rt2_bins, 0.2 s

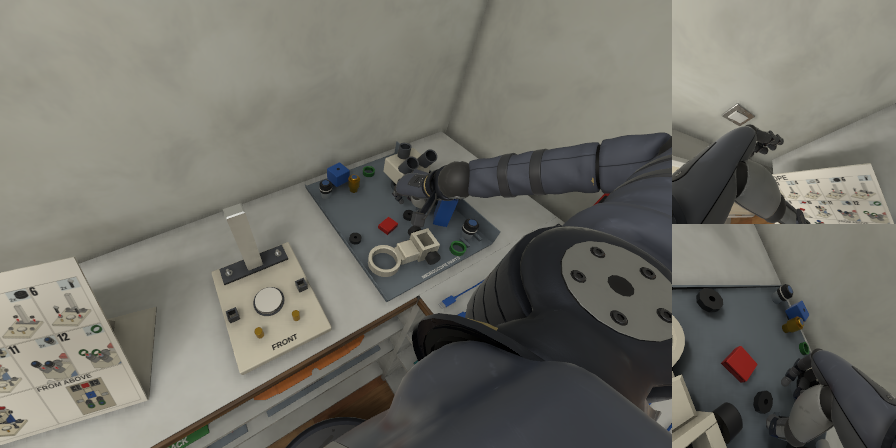R 401 -552 58, 3 -34 -94, 99 11 0, 26, tips 15 18 124, 15 76 125, 6 43 74, -10 40 66, -22 40 60. L 550 200 443, 0 0 -100, -100 0 0, 96, tips 15 12 123, 21 -106 124, 4 -106 125, -13 -107 122, -28 -104 102. Base. Head -40 50. Camera 109 -50 646, 49 -41 -77, -64 -76 0

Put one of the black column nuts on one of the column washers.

0 128 127 127 128 128 129 186 128 128 128 128 128 128 128 128 128 128 128 128 128 128 128 128 128 128 128 128 128 0 128 128 128 128 128 128 128 128 128 128 128 128 128 128 128 128 128 128 128 128
